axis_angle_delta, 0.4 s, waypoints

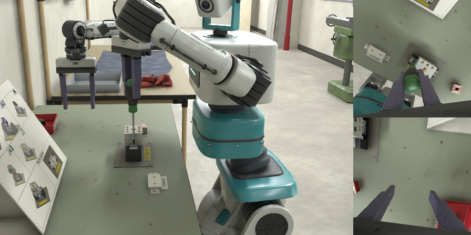R 514 -214 128, 0 0 -100, 100 -3 0, 82. L 329 -2 223, -1 0 -100, 60 -80 0, 29. Base. Camera 332 1204 538, -11 -94 -31, -99 11 1

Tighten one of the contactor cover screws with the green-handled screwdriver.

right position: 0.0 0.0 0.0; rotation: 0.95 -0.23 -0.21 0.1
left position: 0.0 0.0 0.0; rotation: 0.01 0.00 1.00 47.6; gripper: 1.9
base: 0.0 0.0 0.0
